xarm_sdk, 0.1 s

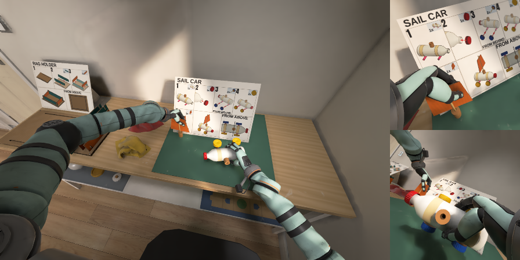R 502 -49 82, 49 57 -65, 70 19 69, 46, tips 12 11 104, 21 70 106, 4 69 105. L 625 187 112, 0 -50 -87, -100 0 0, 0, tips 12 -32 104, 20 -42 105, 6 -43 105. Base. Head 11 42. Camera 127 17 642, 65 15 -74, 20 -98 -2
right.set_servo_cartesian([502.2, -48.5, 82.4, 133.4, -17.9, 123.2])
right.set_gripper_position(484)
right.move_thumb(11.7, 11.3, 104.4)
right.move_index(20.6, 70.3, 105.5)
right.move_middle(4.4, 69.3, 105.1)
left.set_servo_cartesian([624.9, 186.6, 111.6, -180.0, -30.0, -89.8])
left.set_gripper_position(0)
left.move_thumb(12.4, -32.2, 104.2)
left.move_index(19.8, -41.5, 105.0)
left.move_middle(5.6, -43.1, 104.8)
base.move(0.0, 0.0, 0.0)
head.move(11.4, 42.4)

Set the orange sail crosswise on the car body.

right.set_servo_cartesian([496.5, -52.0, 85.8, 147.9, -22.1, 117.5])
right.set_gripper_position(331)
right.move_thumb(15.9, 48.4, 92.3)
right.move_index(18.4, 50.1, 102.2)
right.move_middle(4.3, 51.0, 100.0)
left.set_servo_cartesian([625.0, 186.7, 111.6, -180.0, -30.0, -89.8])
left.move_thumb(13.7, -44.2, 100.0)
left.move_index(17.8, -34.8, 102.1)
left.move_middle(4.9, -37.5, 102.0)
